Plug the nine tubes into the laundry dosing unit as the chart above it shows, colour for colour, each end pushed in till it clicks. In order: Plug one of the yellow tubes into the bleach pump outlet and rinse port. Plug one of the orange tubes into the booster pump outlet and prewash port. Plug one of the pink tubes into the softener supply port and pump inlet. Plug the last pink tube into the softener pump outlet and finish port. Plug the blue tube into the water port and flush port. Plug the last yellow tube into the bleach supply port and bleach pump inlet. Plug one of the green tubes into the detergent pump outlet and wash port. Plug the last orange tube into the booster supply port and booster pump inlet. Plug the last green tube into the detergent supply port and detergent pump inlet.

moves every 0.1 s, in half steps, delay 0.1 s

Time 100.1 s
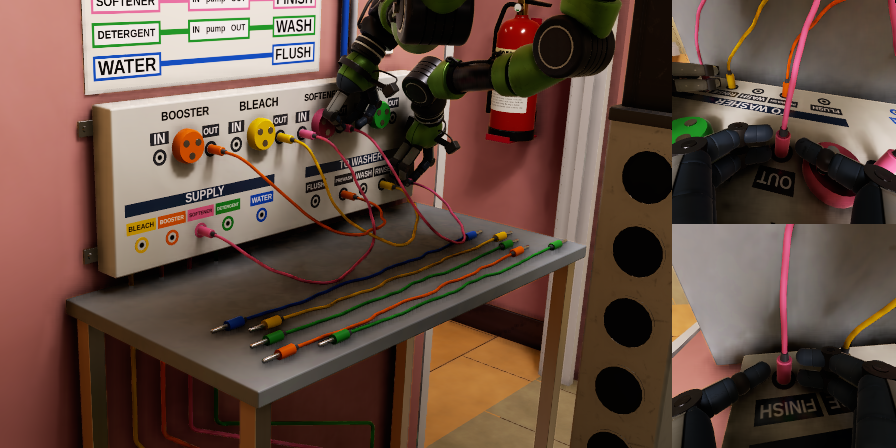C517 R545609711472596507442489419024t500478630i512520631m488519631e603529628 L512573674486593533434517427025t500523630i512480630m488480630e539515581

R517458489502506500500 L493454446524490501500
R523460483500512500500 L488458419524482501500t500499499
R529464477500520500500 L481464399524474501500t500495499
R536474470500528500500t500501500 L476470385524468499500
R538480464502534500500 L472476376522466497500
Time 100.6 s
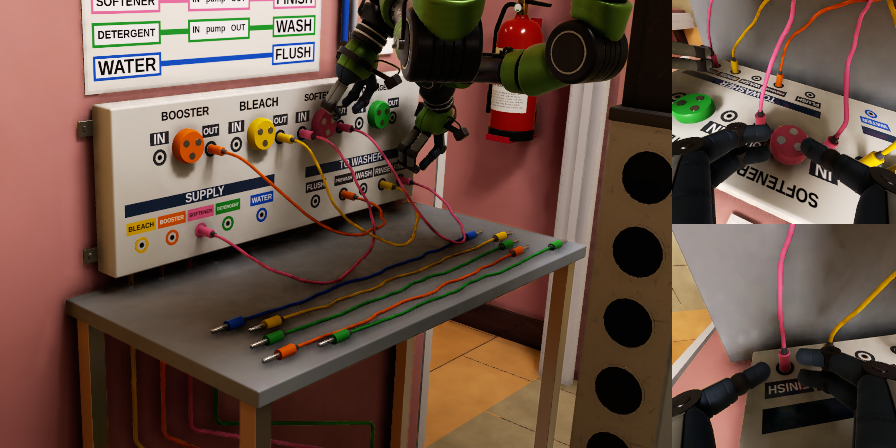C517 R550601708473596511433490427024t500478629i512520631m488520630e607531623 L508564656480586548445530422026t500523630i512480630m488480631e540526559

R538486460502536500500 L476484373520466497500
R540486460502538500500 L480492371516466497500
R540486460500538500500 L488500371514466495500
R540488462500538500500 L490508373510466495500
R538490460500538500500 L490514373510466495500
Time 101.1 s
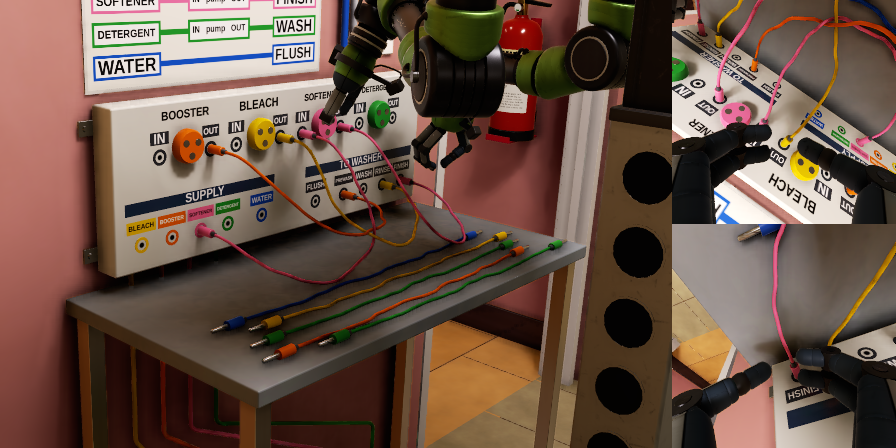C517 R559598699477596519415490449024t500479629i512520631m488520630e613532615 L504563628469580552469543415025t500522630i512480630m488480631e543532532

R536494458502538500500 L486520377508466494500
R530498455502538500500 L478526381504464494500
R526504451500538500500 L466534386498464494500
R519508449500538500500 L455540394492464496500
R519512447500540500500 L447546397490464496500
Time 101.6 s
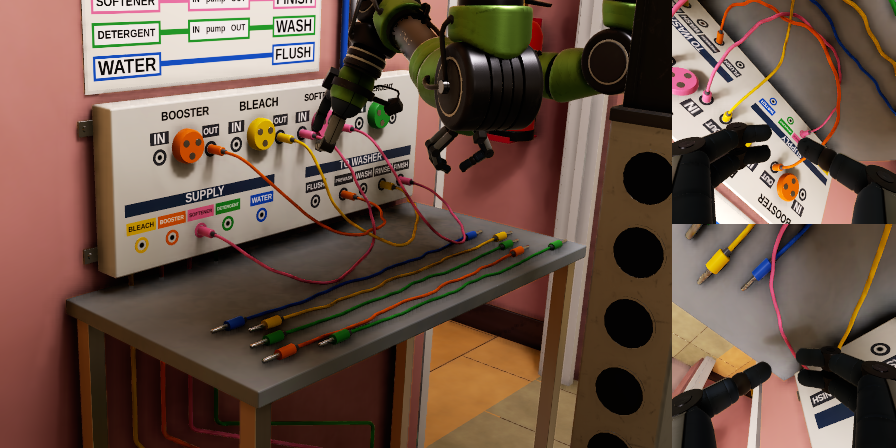C517 R566598689484595526403490477023t500479629i512520631m488520630e618532610 L497569601460580544495546411024t500522630i512480630m488480631e550531513

R517512447500540500500 L443548401488464495500
R517512447500538502500 L443548399488464495500
R517512447500538502500 L443548401486464495500
R517512449502538500500 L443548399486464495500
R514516455502538500500 L443548401486464493500
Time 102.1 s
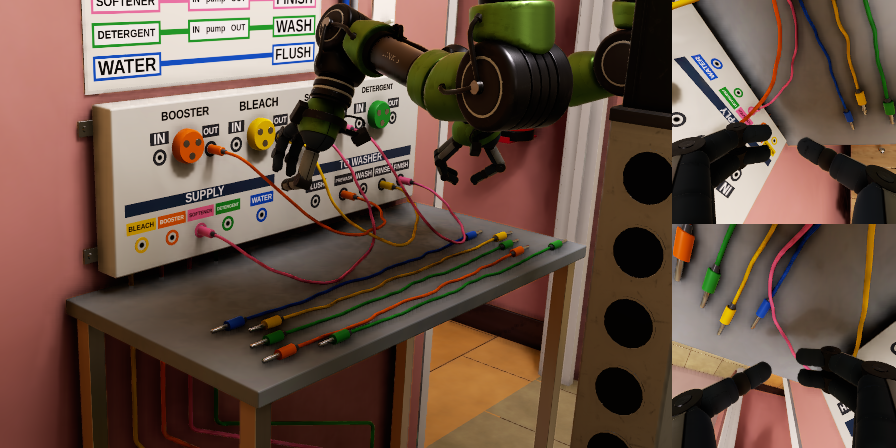C517 R570601678492595531401489507023t500479629i512520631m488520630e622532607 L484581578454585524522537410024t500522630i512480630m488480631e556530511

R512522463500538500500 L445550403488464493500
R507528476500538502500 L452556418488464491500
R503534486500538502500 L461564434489464489500
R500538494500538500500 L472574459489466487500
R500540496500538500500 L483582475491466488500
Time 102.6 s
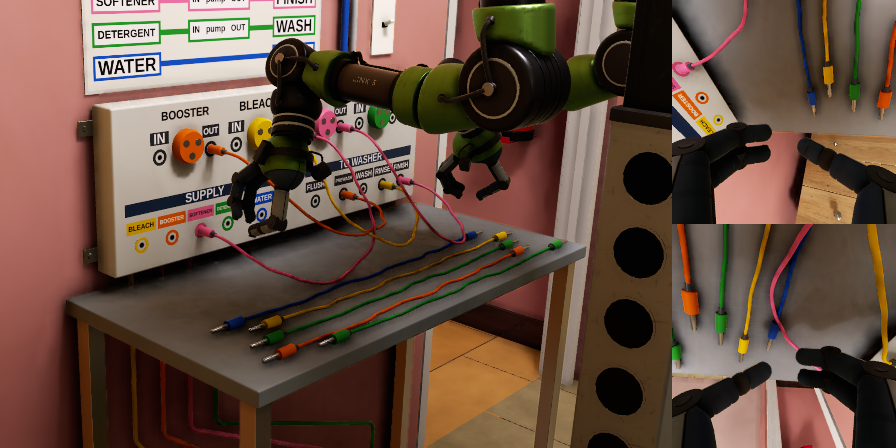C517 R571607672501595533407489536023t500479629i512520631m488520630e620532609 L473594561457590503548526417024t500522630i512480630m488480631e555531519

R500540498500538500500 L493588488495464488500
R500538498500538502500 L496588494497464490500
R502536498500536502500 L498582496496468492500
R502530498502532502500 L498572496494472492500
R502522498500522500500 L500554496495480490500
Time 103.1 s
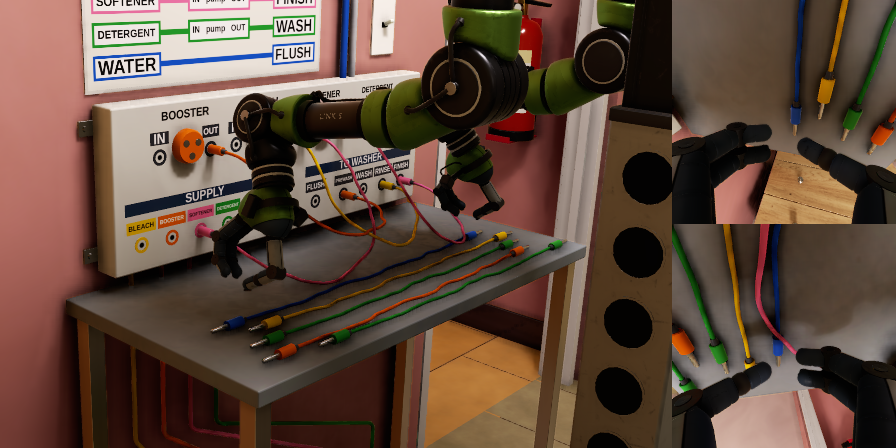C517 R571616672510594531422488561023t500479629i512520631m488520630e614532613 L472614559465593489570518431024t500522630i512480630m488480631e545532527

R500514500500514500500 L500534498495486490500
R500508500500508500500 L500516500496492492500
hold
hold
hold
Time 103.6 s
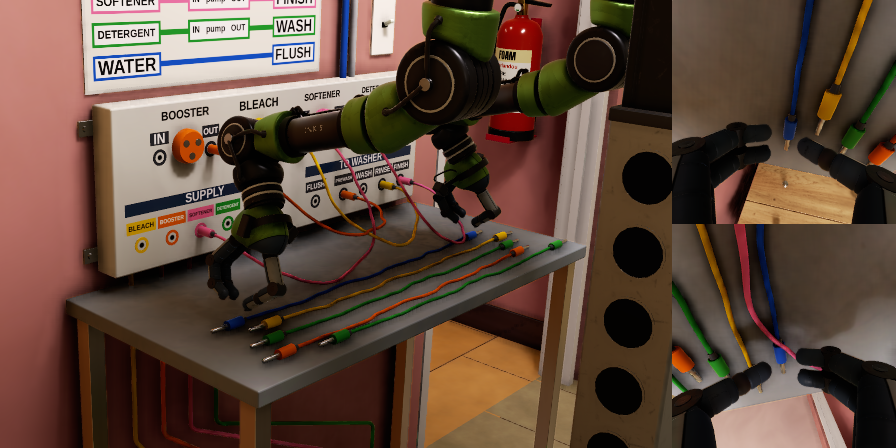C517 R571618672513594531426488566023t500479629i512520631m488520630e612532615 L472619559471594484576513436024t500522630i512480630m488480631e540532531

hold
L502500498
R502498500
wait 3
R511498511 L502500498
R521496523500498502500 L502502498
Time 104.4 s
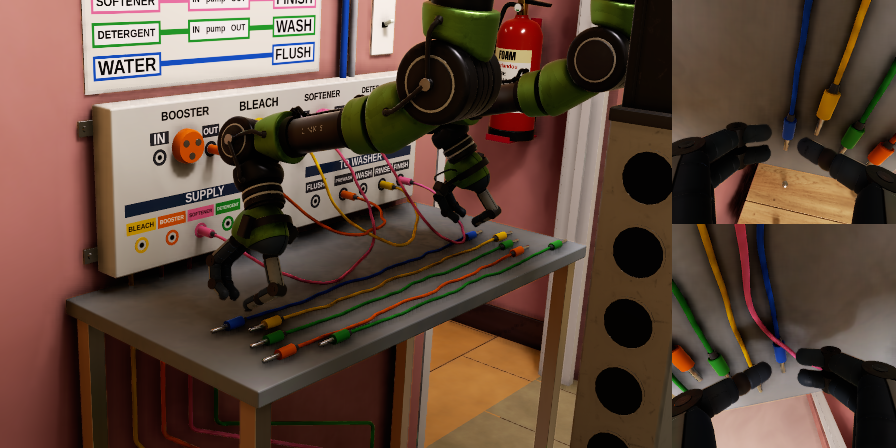C517 R571618672512594531426488566023t500479629i512520631m488520630e612532615 L472619558471594484575513436024t500522630i512480630m488480631e540532531

R536494540 L502506500
R546492550500496500500 L502510500
R549494557 L502510500498502500500
R549498557 L502510498
R546510550502498500500 L502510498
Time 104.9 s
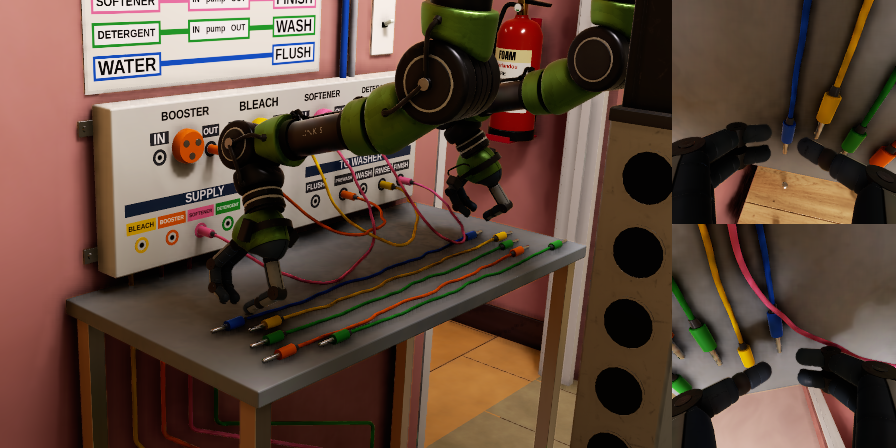C517 R580617683511595530425488565023t500479629i512520631m488520630e613532616 L472621558471594484575512435024t500522630i512480630m488480631e539532532

R538522542 L502510498
R525532527 L502510498
R511536511 L500508498
R495528490500500500500 L500508500
R481518475 L500506500
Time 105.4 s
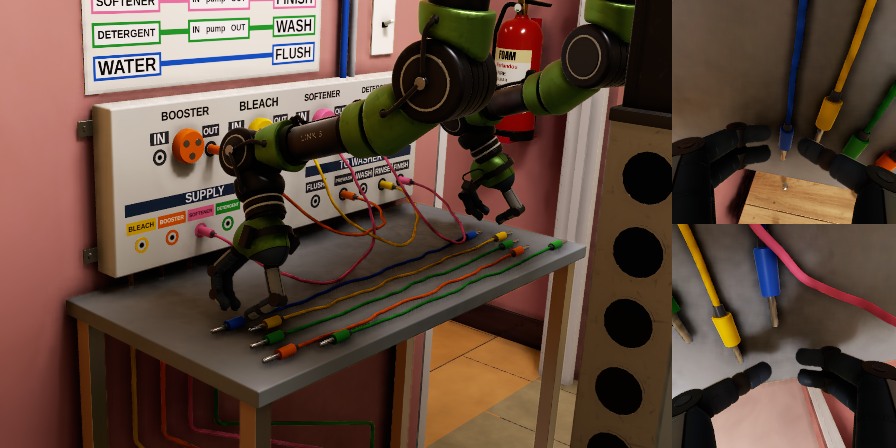C517 R586623690511594531424488564023t500479629i512520631m488520630e611531620 L472623558471594484575512435024t500522630i512480630m488480631e538532532

R472508463 L502508498
R468504458 L502508498
R466500458 L500508498
R464500458 L500506500
R466500458 L500506498
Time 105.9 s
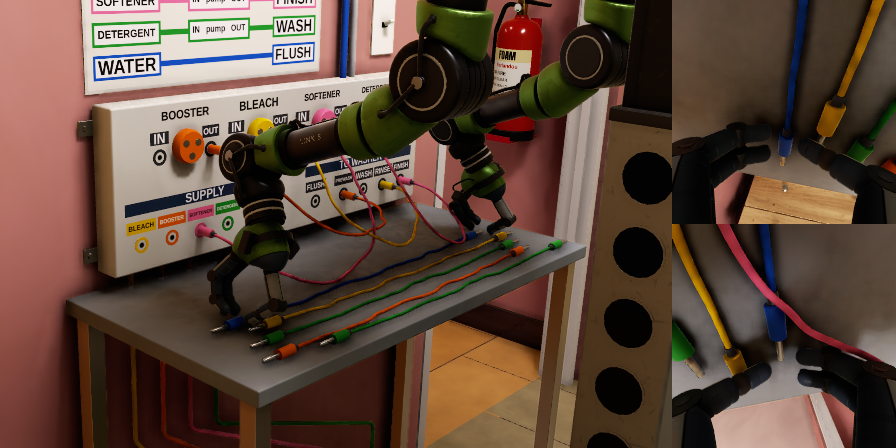C517 R579625682511594531424488564023t500479629i512520631m488520630e611531618 L472625558471594484575512435024t500522630i512480630m488480631e537532533

R468502460 L502508498
R474506465 L502508498
R479508471 L502506500
R485510481 L502506500
R491510490 L502508500
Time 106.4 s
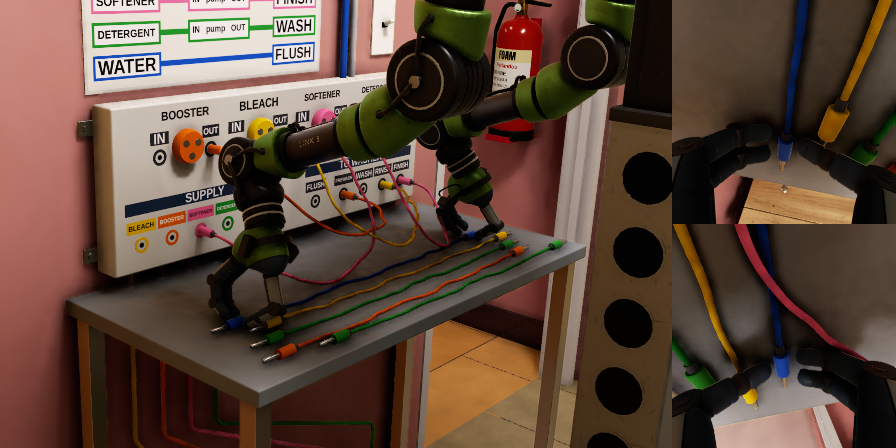C517 R573626674511594531424488564023t500479629i512520631m488520630e610531617 L472626558471594484575512435024t500521629i512480630m488480631e536531533

hold
Rt500498501
Rt500497502
Rt500497503 Lt500502502
Rt500496503
Lt500502503
Rt500496503
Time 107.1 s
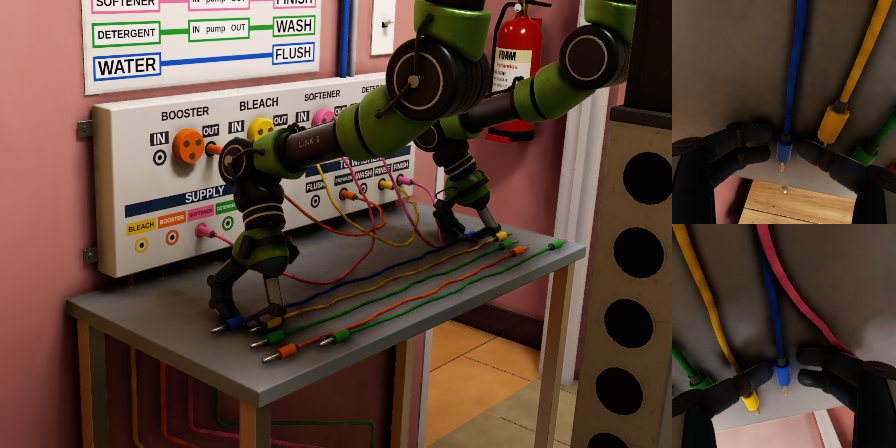C517 R572627673511594531424488564022t500481628i512520631m488520630e609531617 L472626558471594484575511435023t500520628i512480630m488480631e536531534

Rt500501503i500496500m500496500 Lt500498502i500504500m500504500
Rt500503502i500495500m500495500 Lt500496501i500505500m500505500
Rt500503501i500495500m500495500 Li500505500m500505500
Rt500504501i500495500m500495500 Lt500497501i500505500m500505500
Rt500504501i500495500m500495500 Lt500497501i500505500m500505500
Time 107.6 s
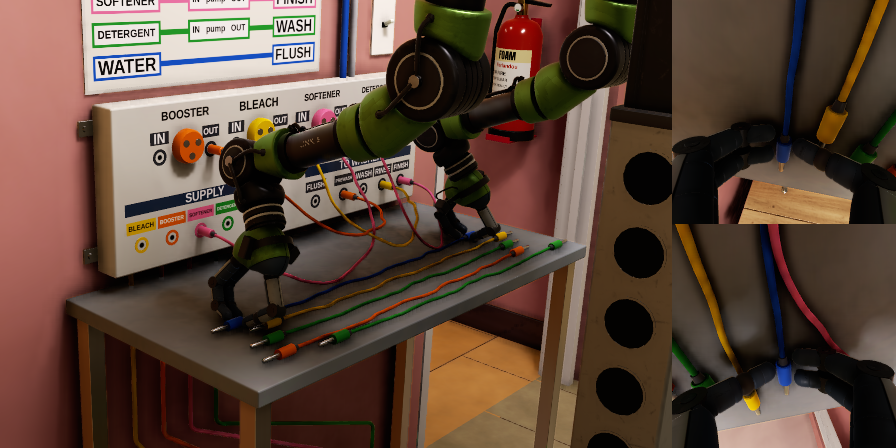C517 R572627673511594531424488564014t500484628i512515631m488515630e610531617 L472627558471594484575512435014t500515628i512484630m488485631e536531534

Ri500495500m500495500 Lt500497501m500505500
Rt500498501i500495500m500501500 Lt500502501i500504501m500501500
Rt500504498i500497499m500496498 Lt500501501i500499501
Rt500513492i500490495m500489494 Lt500492496i500506498m500507496
Rt500521484i500484490m500482489 Lt500483488i500512493m500514491
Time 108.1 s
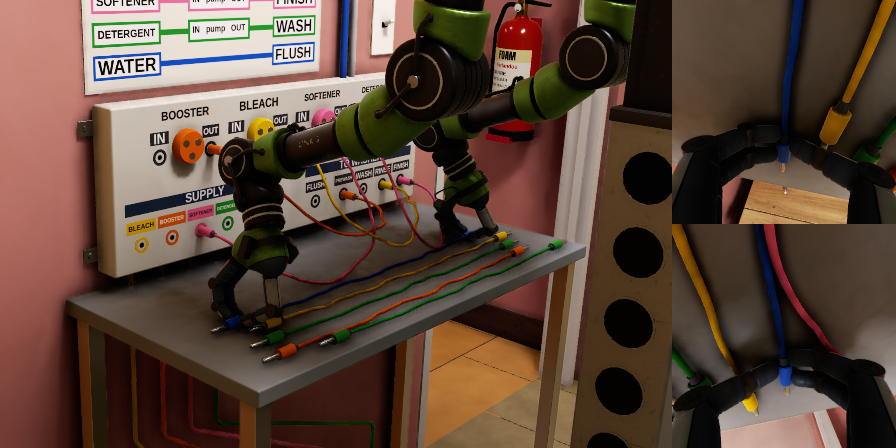C517 R571627673511594531424488564007t500487628i512511630m488513631e609531617 L472627559471594484575512435009t500514628i512488630m488488631e536531534

Rt500521483i500482489m500481488 Lt500478482i500517489m500520487
R502496496502500502500t500519485 L504496498500500502500t500480484
R502486496t500518486m500480487 L506484498t500482487
R498468494504498504500 L506466502502502502500t500484488i500516490m500519488
R494450494504496504500t500516489i500484490m500483489 L508448508504504502500t500486491i500514492m500517490
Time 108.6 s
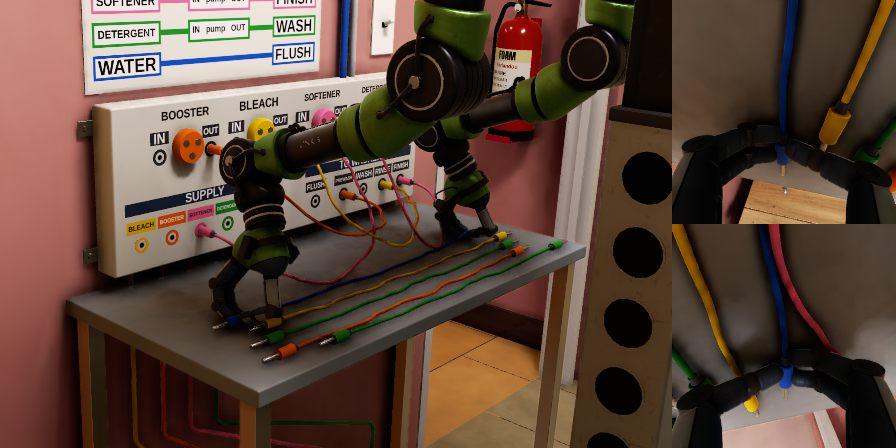C517 R571626673510594532424486564004t500491625i512511630m488513631e612532615 L472625559470594484575512435004t500509625i512489629m488487631e538532532

R486436491506488506500t500513492i500487492m500485491 L507434520506512504500t500488493i500512494m500515492
R478428491506480506500 L509426528506522504500
R468424490506470506500 L506422538508532504500m500515491
R462426492506462506500t500514491i500486492 L506424544508538502500t500485490i500514491m500517489
R458428494504458504500t500513492i500487492 L506428550508544502500
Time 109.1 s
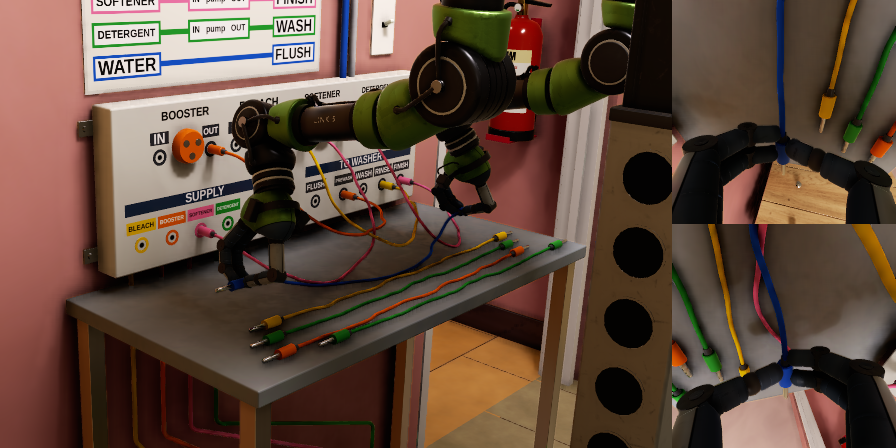C517 R566611671500593536417480552004t500490626i512511630m488513631e618532610 L474610565466594494564518425004t500510626i512489630m488488631e545532527

R456434494504456504500 L505434554508546502500t500487492i500513493m500515491
R450444492502456502500 L509446561508546502500
R443460485502456500500 L513462569508544500500
R435476481500456500500 L516478577506544498500
R427490478500456498500 L518492583504546498500
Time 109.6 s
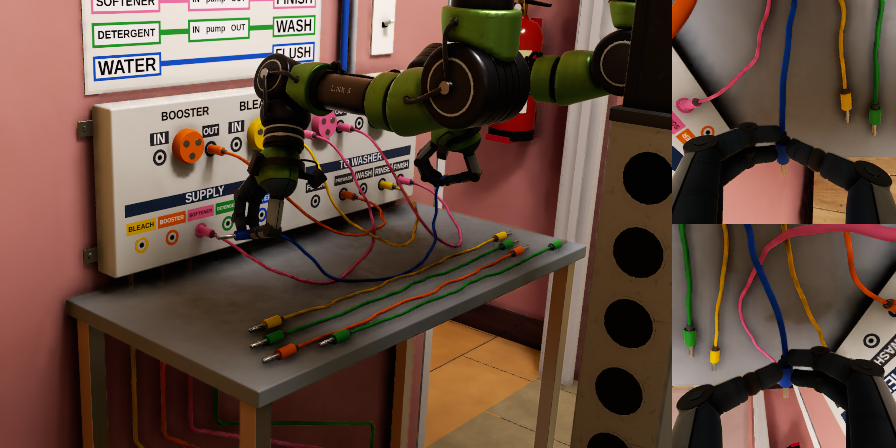C517 R555598669486592535405478520004t500491626i512511631m488513631e619532610 L475598579466593511534523409004t500510626i512489630m488488631e546532526

R423498476498456496500 L522500585504546498500
R419502474498456496500 L522504585504546498500
R419502474498456496500 L522502587506544498500
R421504474496456494500 L522502587506544496500
R423504474496454494500 L522502587508546498500
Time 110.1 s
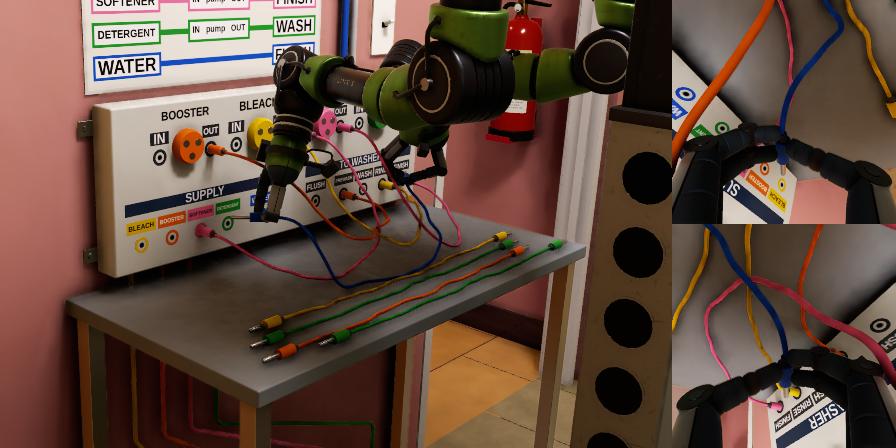C517 R536598664478593528403481487004t500491626i512511631m488513631e609532613 L480598599474593525501526403004t500510626i512489630m488488631e542532532

R425506474496454496500 L522504583508546498500
R431510477498456498500 L520508577508546498500
R441514481498456498500 L519514571508546498500
R451522482498456500500 L515520559508544500500
R461526486498456500500 L514526547508544500500
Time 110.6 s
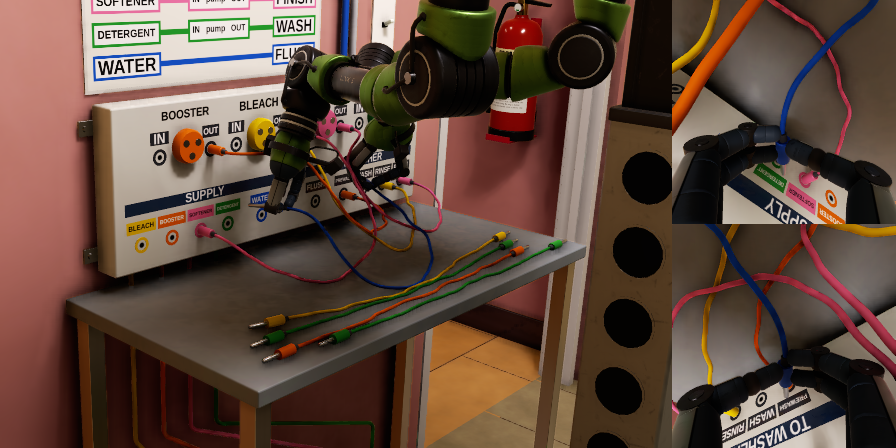C517 R520601659473595517413484454004t500491626i512511631m488513631e600530615 L484600617487592537467531411004t500510626i512489630m488488631e539531538

R467532486500456500500t500514491i500486491m500484490 L510532539508544500500
R471532487500456500500 L508534532508544500500
R473530487500458502500t500513492i500487492m500485491 L509532530508542500500
R477526489500464502500 L507528526506536500500
R482520491500474502500 L505520520506526500500
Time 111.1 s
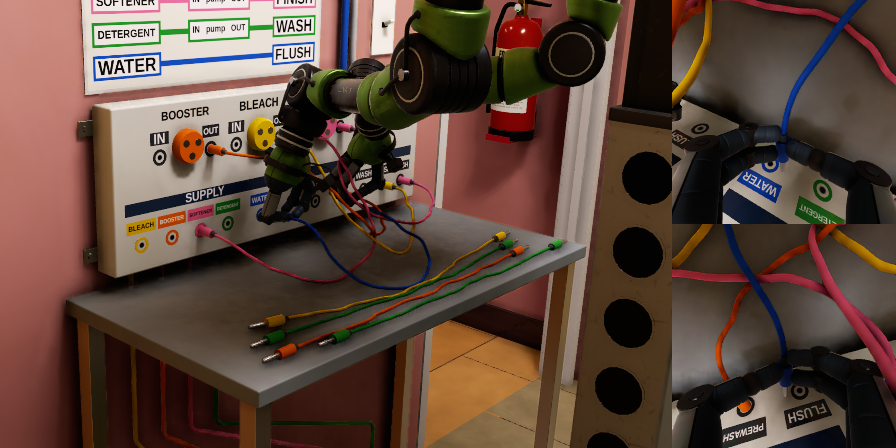C517 R513608656469595506433483428004t500491626i512511631m488513631e598530616 L487607626501590545439536429004t500510626i512490630m488488632e537531541

R488512493500482500500 L505514512504518500500
hold
R500502498
hold
Rt500515490i500485490m500483489
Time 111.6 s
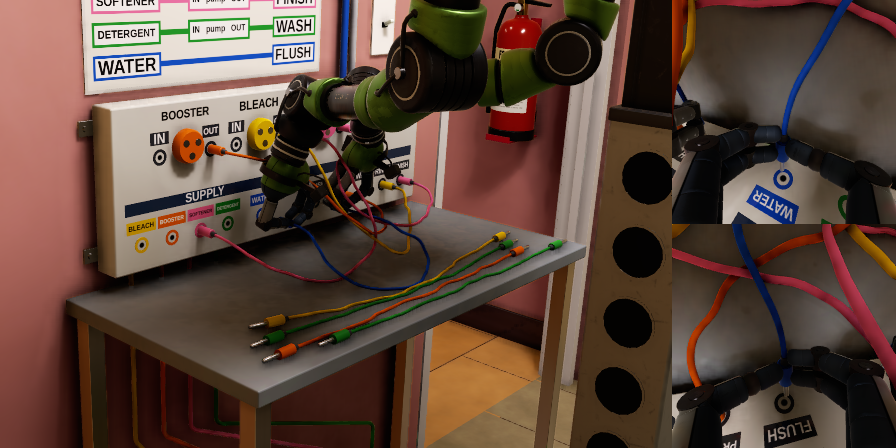C517 R510610655468595502441482421004t500491626i512511631m488513631e597530616 L487610629506589546432537437004t500510626i512490630m488488632e537531541

Rt500517488i500483489m500481488
Rt500519486i500482488m500480487
Rt500518486
Rt500515490i500485490m500482489
Rt500513492i500487491m500484490
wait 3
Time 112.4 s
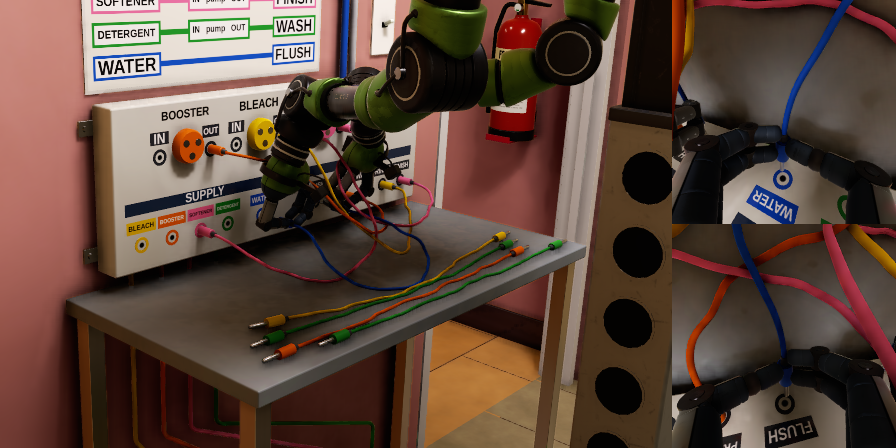C517 R510610655468595502441482421004t500491626i512511631m488513632e597530616 L487610629506589546432537436004t500510626i512490630m488488632e537531541

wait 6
R500498500502502500500 L500498500500498500500
R498498500502504500500 L498498502500496500500
R496498504502506500500 L496498504500494500500
R494496506502506500500 L492496506500494502500
R490496509 L490496509
R485498513 L485496513
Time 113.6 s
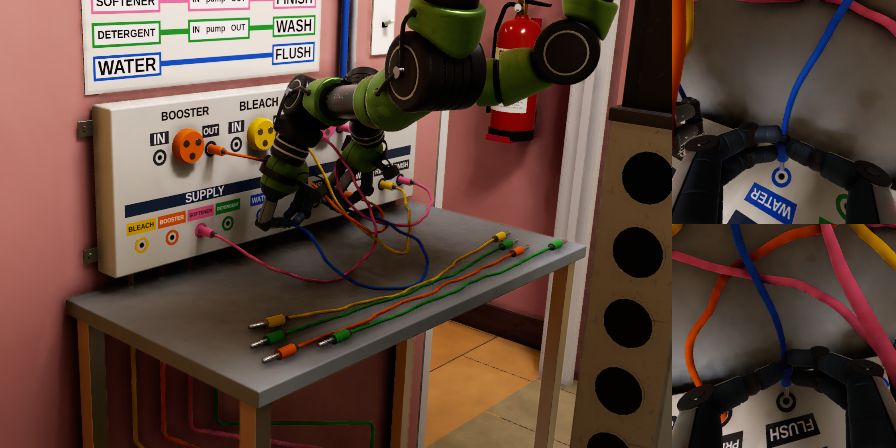C517 R510610656468595504438482423004t500491626i512511631m488513632e596529617 L486609630504589546434537434004t500510626i512490630m488488632e536530543

R483498515500502500500 L483498515502498500500
R483498515 L481500517
R481498515 L481498517
R481498517 L481496517t500486491i500513492m500517490
R479496519 L479496517t500487492i500512492m500516490
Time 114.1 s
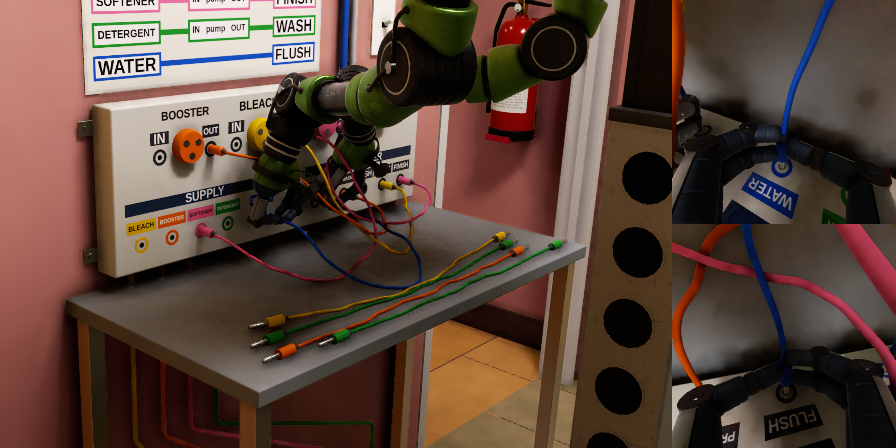C517 R506610659468595505438483424004t500491626i512511631m488513631e591528619 L482609633503588547435538434004t500510626i512490630m488488632e533529547

R473492523t500515490i500485490m500483489 L475492525t500485490i500514491m500518489
R471494525t500517488i500483489m500481488 L471494527t500483488i500516490m500519487
R467490526t500519485i500481487m500479486 L468490530t500481485i500517488m500521485
R460490530t500519486 L462488538
R454488536 L456488544
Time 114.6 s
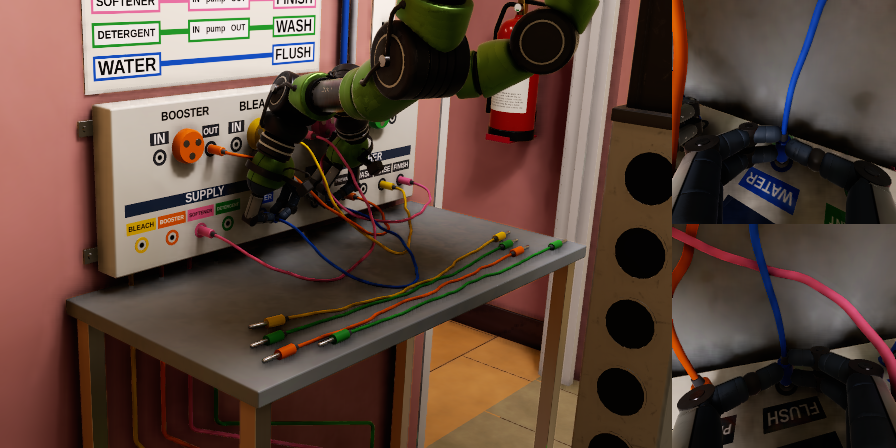C517 R504610661469595504438483424004t500491625i512511631m488513632e586526621 L480609635504589546435537434004t500509626i512490630m488487632e530528552

R454488536 L458486540t500481486
hold
R473490519 L473488527
R483492511 L483492517
R492496504 L490494509
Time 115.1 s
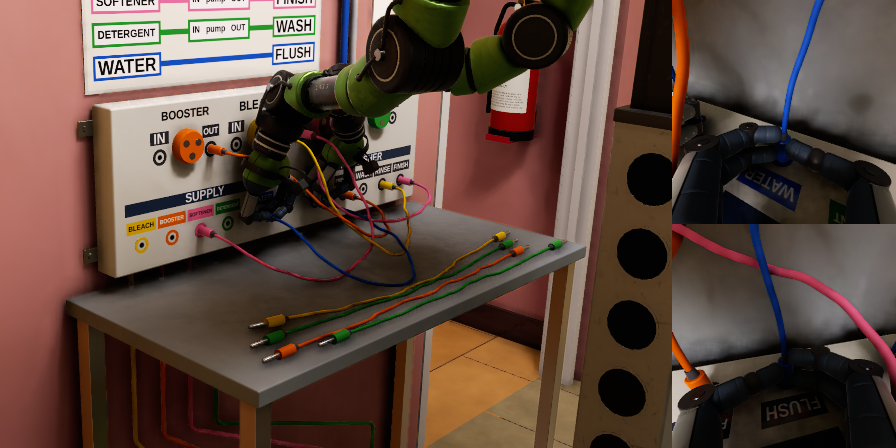C517 R502610663468595505438483424004t500491626i512511632m488513632e584525621 L479609636504589546435537434004t500509626i512490630m488487632e529527553

R498498498 L496496504
R498498498 L498496502
L496496504
hold
hold
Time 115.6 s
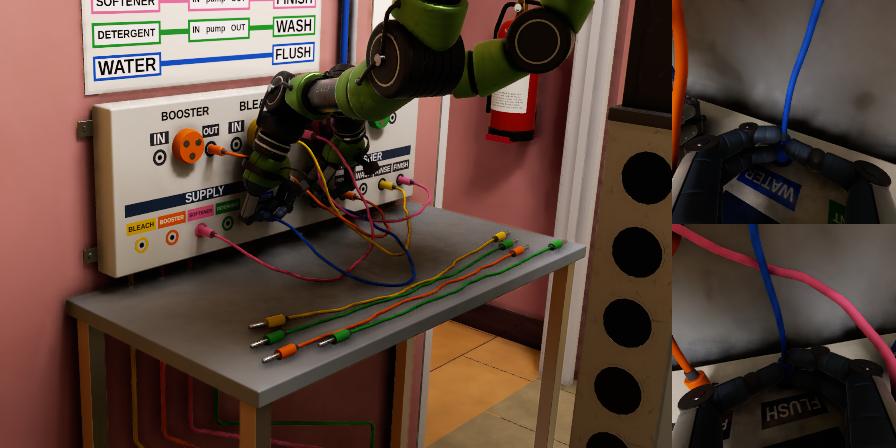C517 R502610663467594505438483424004t500491626i512511632m488513632e586526621 L479609636503588547435537434004t500509626i512490630m488487632e530528551

R498498500t500516488i500483487m500481487
Rt500506496i500492493m500490493
Rt500494502i500503497m500501497
Rt500489504i500508499m500506499
Rt500487504i500508499m500507499
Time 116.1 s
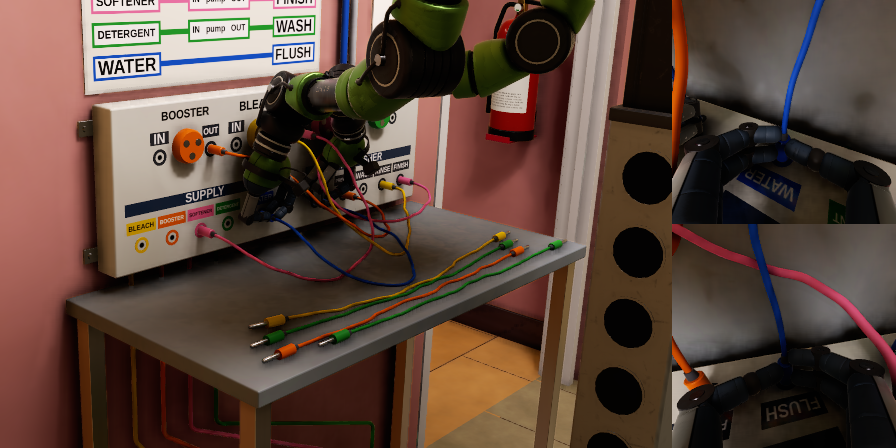C517 R502610663467594505438483424007t500489626i512513630m488513630e586526621 L479609636503588547435537434004t500509626i512490630m488487632e530528551

Rt500491503i500507500m500507500
Rt500497501i500505500m500504500
Rt500501500m500500501
Lt500484488i500515490m500519487
Lt500493496i500506496m500510493
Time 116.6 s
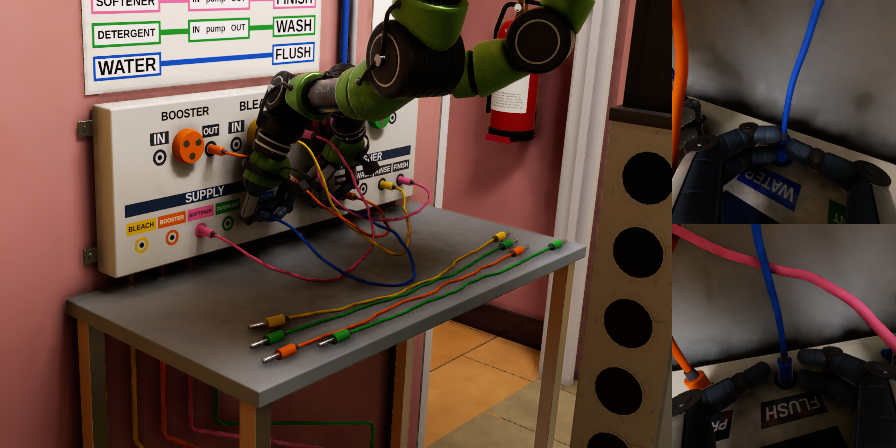C517 R502609663467594505437483424024t500480629i512522630m488520631e586526621 L479609636503588547435537434004t500509626i512490630m488487632e530528551

Ri500500501m500499500 Lt500506502i500495500m500498497
Ri500499501 Lt500511504i500491501m500494499
Lt500512504i500490501m500493499
Ri500498500 Li500491502
Lt500502501i500496501
Ri500498500 Li500500501
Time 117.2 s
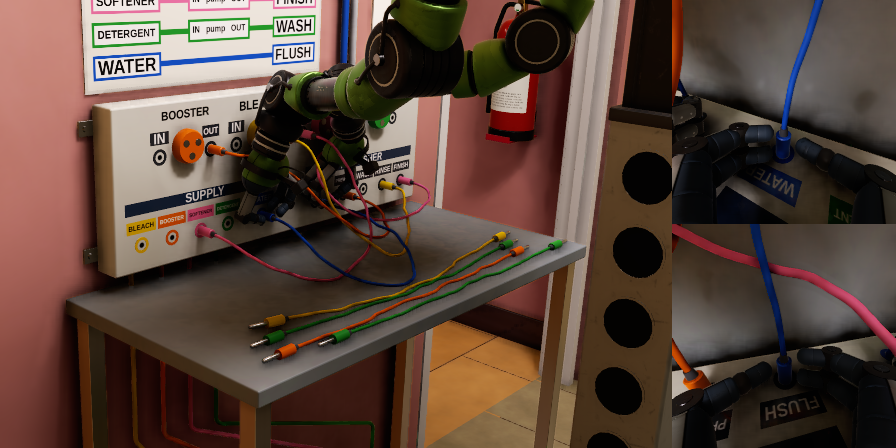C517 R501610663467594505437483424023t500480629i512520631m488519631e586526620 L478609637503588547435538434023t500521630i512480631m488481630e530528551

Lt500499500i500501500m500501500
R502494498 Lm500501500
R504486498t500499500i500501500m500501500 L502498498
R510474497 L502496498
R520464491498504498500 L502488492t500501500m500499500
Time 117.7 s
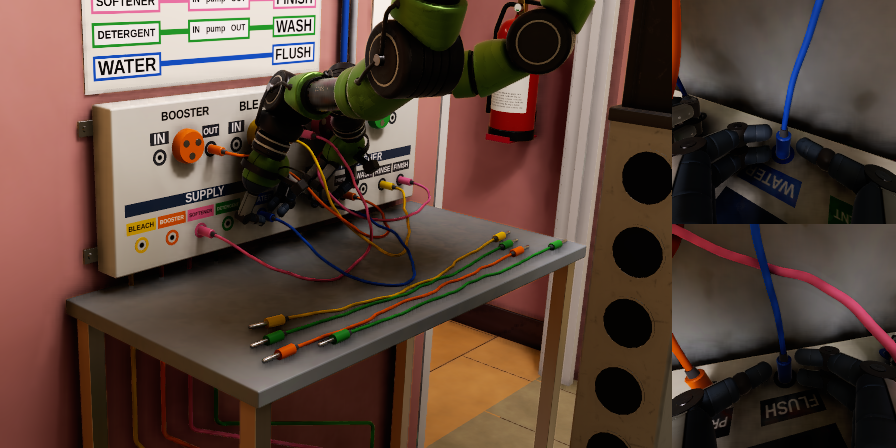C517 R502608663468594505437483424023t500480629i512519631m488519631e588526620 L478609637503588547435538434022t500520630i512480631m488481630e530528551

R535456480500510500500i500501499 L503476486
R550454464500520500500 L509464474498496500500
R565460449500530500500 L520456463498488500500
R575468442500538498500 L536458452496478500500
R581478444500542498500 L551464446494470500500
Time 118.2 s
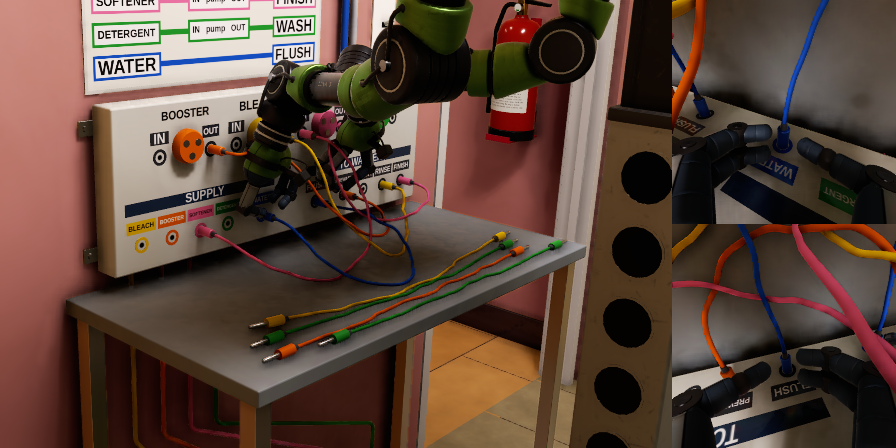C517 R511599656469595510427483433024t500479630i512520630m488520631e600530615 L480603632501589546438537431024t500521630i512480631m488480630e535530544

R586486460500544498500 L561472441492462500500
R589494482500546498500i500501501 L563478437492458500500
R594500507500546498500 L554486431492456500500
R599506525502544498500 L540492426492456500500
R600508535502544498500 L520498419492456500500
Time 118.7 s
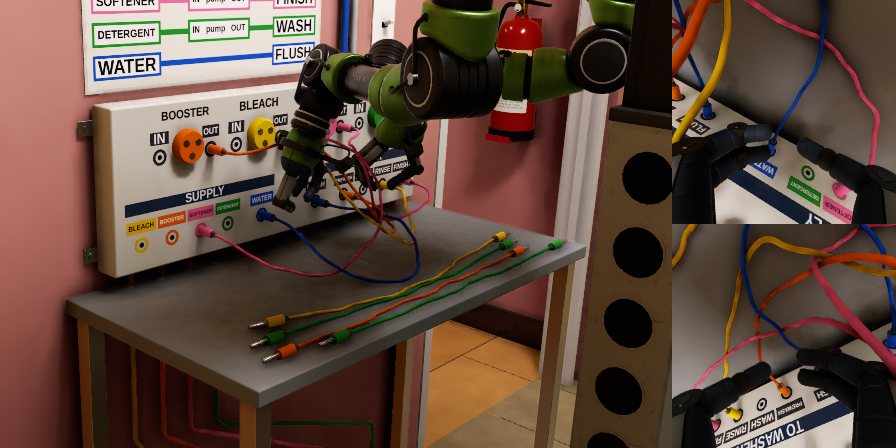C517 R531597651476595520409484463024t500479630i512520631m488520631e613532611 L492597618487591539462532413024t500521630i512480631m488480630e542532532

R600510539502544498500 L504504414492456500500
R600508539500546498500i500499500 L492508410492456500500
R600510539500546496500 L487510407492454500500
R600508539502546496500 L485510405492454500500
R600510539502544496500 L487510405492454500500
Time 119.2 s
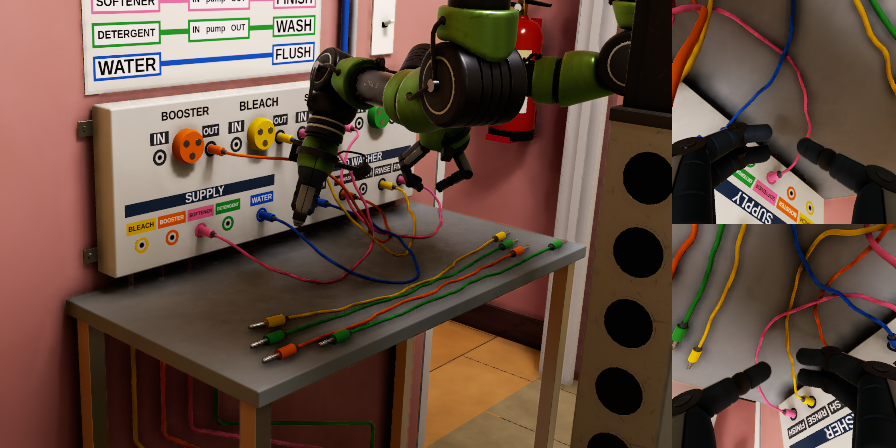C517 R554599660486595527401486497024t500479630i512520631m488520631e623532608 L492599598476593527495527404024t500521630i512480631m488480630e547532523

R600510539502544498500 L487510405490456500500
R598510539502546498500 L487508407490456500500
R592516537502546498500 L485510407490456500500
R581524532502546496500 L484512411492456500500
R565540525502544496500 L486520419492454500500
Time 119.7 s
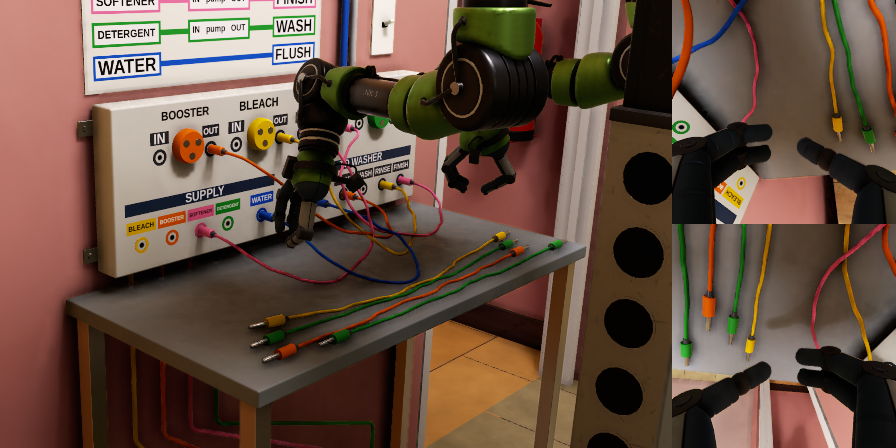C517 R576602670497595531406487531024t500479630i512520631m488520631e626531603 L488601576470595511529521407024t500521630i512480631m488480630e552531518

R547554518502544498500 L489530433492454500500
R533562514502542498500 L492542450490454500500
R522560509502540498500 L494554466490456502500
R516550505502532498500 L497558476492458502500
R510536502500522500500 L499558482494462500500
